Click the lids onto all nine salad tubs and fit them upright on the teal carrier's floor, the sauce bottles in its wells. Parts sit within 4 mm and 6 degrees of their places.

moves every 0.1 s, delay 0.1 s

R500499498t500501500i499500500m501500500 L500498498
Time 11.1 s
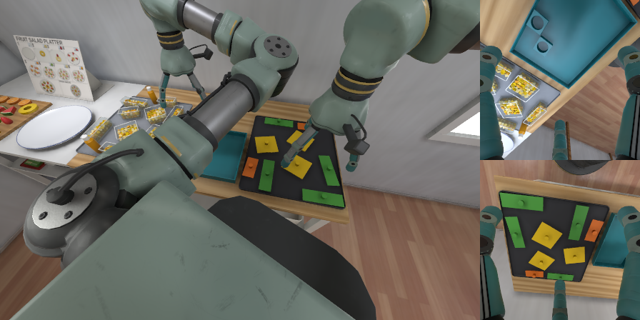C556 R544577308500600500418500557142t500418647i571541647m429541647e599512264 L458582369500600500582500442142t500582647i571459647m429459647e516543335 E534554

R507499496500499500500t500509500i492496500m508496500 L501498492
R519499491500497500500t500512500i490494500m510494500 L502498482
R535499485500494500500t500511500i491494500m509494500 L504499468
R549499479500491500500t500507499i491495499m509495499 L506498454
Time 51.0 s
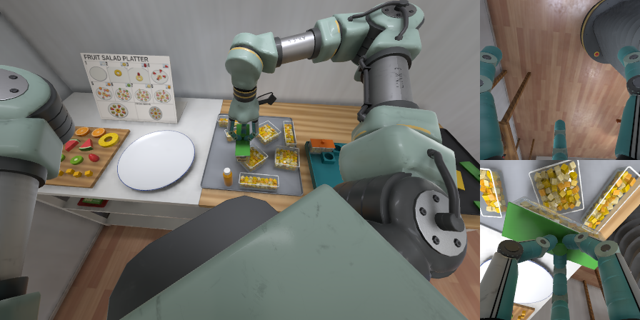C556 R507603344499600500489500401010t500488645i511506645m488507645e574533345 L383580242500600500586500551142t500582647i571459647m429459647e426538293 E469554

R567507487
R566508487500501499500e563519464
R566508487e562524458
R567508487500501499500e561529451
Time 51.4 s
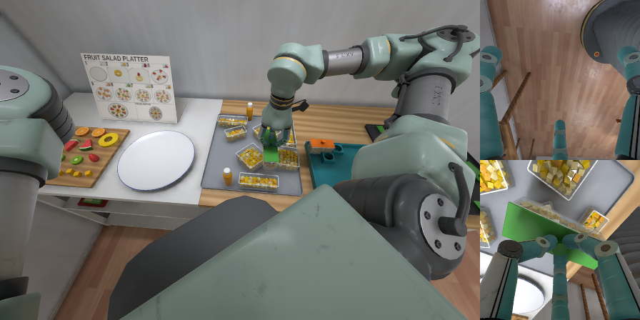C556 R531606340499600500488500401010t500488645i511506645m488507645e598540334 L383581242500600500586500551142t500582647i571459647m429459647e426538293 E469554

R567508487
R566508487500501500500
R566508487
R566508487500501499500
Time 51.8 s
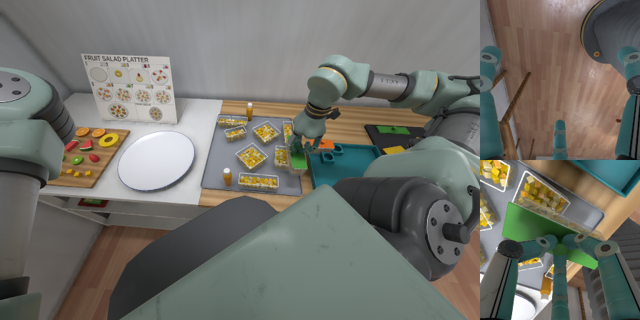C556 R557610335499600500487500401010t500488645i511506645m488507645e622557309 L383581242500600500586500551142t500582647i571459647m429459647e425539293 E469554

R567508488500501499500
R567508488
R568508488500501499500
R568507488e515509436
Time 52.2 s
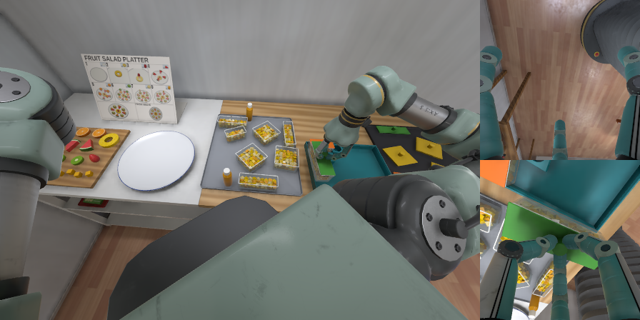C556 R577614331498600500486500401010t500488645i511506645m488507645e630567290 L383581242500600500586500551142t500582647i571459647m429459647e425539293 E469554

R568507488e510504442
R568507488500501499500e506502448
R567508488
R561508489501501499500
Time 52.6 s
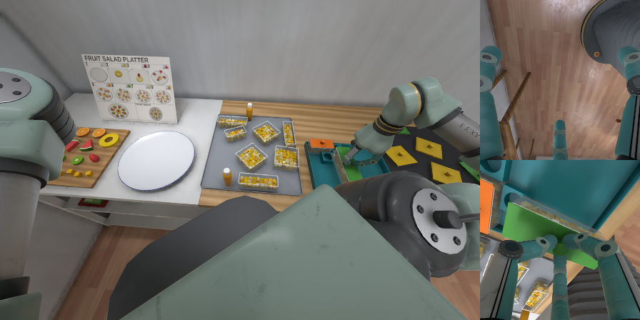C556 R603618327498600500485500401010t500488645i511506645m488507645e634569264 L382581242500600500586500551142t500582647i571459647m429459647e425539294 E469554

R553509490501501499500
R537511493
R523512495
R510509498
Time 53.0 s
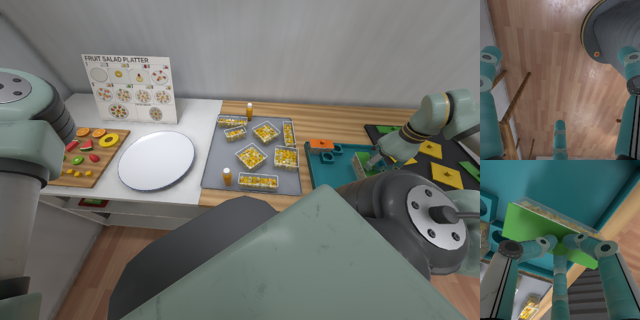C556 R618622324499600501484500401010t500488645i511506645m488507645e633569255 L382581242500600500586500551142t500582647i571459647m429459647e425539294 E469554

hold
hold
hold
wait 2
R499498498
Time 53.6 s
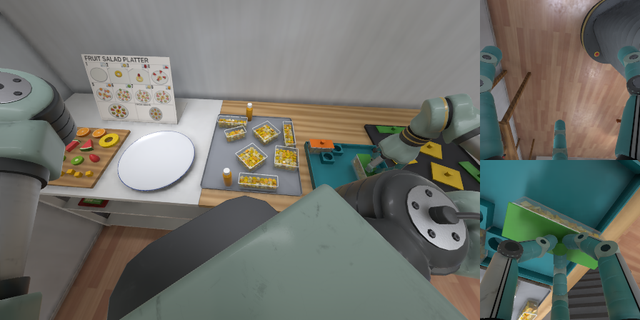C556 R619623324499600501484501401010t500488645i511506645m488507645e633569255 L382581242500600500586500551142t500582647i571459647m429459647e425539294 E469554

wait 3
R499500499
R498504499
R498509499e498511502
R499513498e498511500
R500514498e498510500
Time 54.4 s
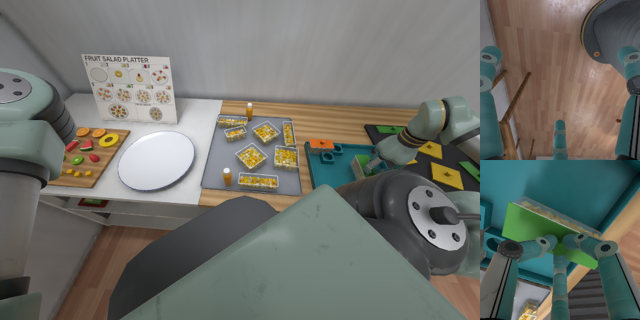C556 R619626324499600501484500401010t500488645i511506645m488507645e633572255 L382581242500600500586500551142t500582647i571459647m429459647e425539294 E469554

R499515498e498509500
R499512498
R500509498
R500505499
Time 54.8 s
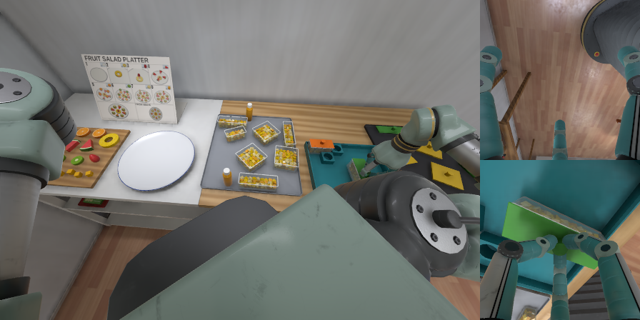C556 R619632324499600501484500401010t500488645i511506645m488507645e632575254 L382581242500600500586500551142t500582647i571459647m429459647e425539294 E469554

hold
hold
hold
hold
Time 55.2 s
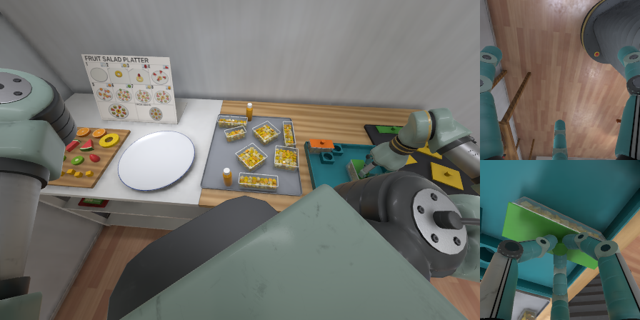C556 R619632324499600501484501401010t500488645i511506645m488507645e632575255 L382581242500600500586500551142t500582647i571459647m429459647e425539294 E469554

R500498499t500509495i488493493m512492493
R500497498t500499500i499500500m501500500
Rt500498500i501501500m499501500
R499497499t500498500i502501500m498501500
Rt500497500i503502500m497502500
R499496499t500492500i508505500m493504500
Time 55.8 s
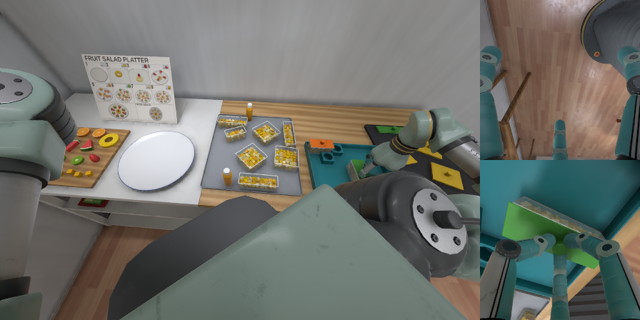C556 R619632324499600501484500401016t500484645i513507646m486508646e632575254 L382581242500600500586500551142t500582647i571459647m429459647e425539294 E469554

R500487498t500490500i510506500m491505500
R502478498t500492501i508505501m493504501
R510474498500498500500
R520477498500495500500i501501501
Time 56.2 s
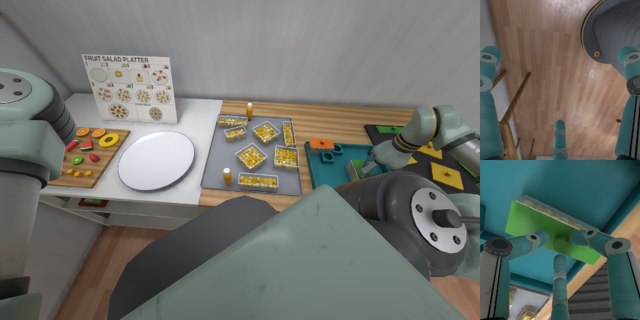C556 R619628324499600501484501401036t500474646i523513646m478513646e633571254 L382581242500600500586500551142t500582647i571459647m429459647e425539294 E469554

R536486497500491500500e502487495
R550495496500488500500e501490495
R559505495500486500500
R561511494500485499500
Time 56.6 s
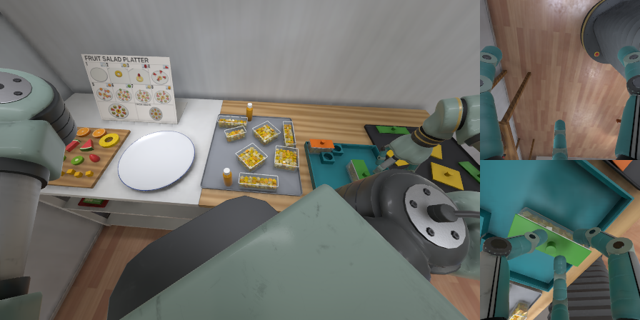C556 R632624323499600500495500400037t500474646i523514647m477513646e634567252 L382581242500600500586500551142t500582647i571459647m429459647e425539294 E469554

R561516494500485499500
R559517495500486499500e501499510
R553517496500487499500e501502514
R544518496500489499500e500506514
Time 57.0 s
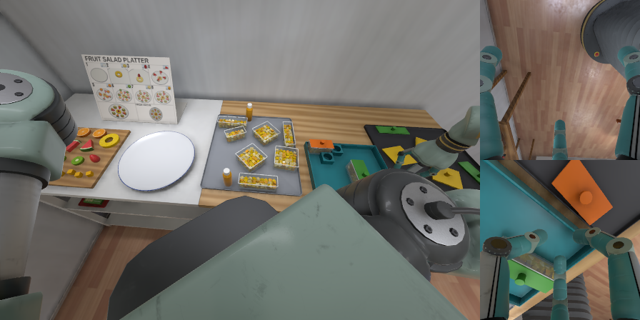C556 R651629321499600500510500401037t500474646i523514647m477513646e634565254 L382581242500600500586500551142t500582647i571459647m429459647e425539294 E469554

R530517496501492499500
R517515497
R507510498
R502504499500500499500
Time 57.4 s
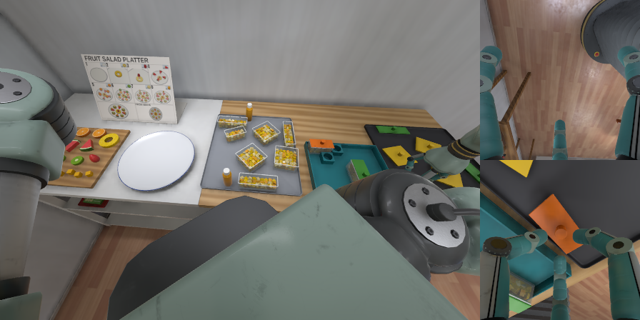C556 R664636320499600500521500402037t500474646i523514647m477513646e634568257 L382581242500600500586500551142t500582647i571459647m429459647e425539294 E469554

R500500499500500499500
hold
hold
R499506499t500504500i496498500m503498500
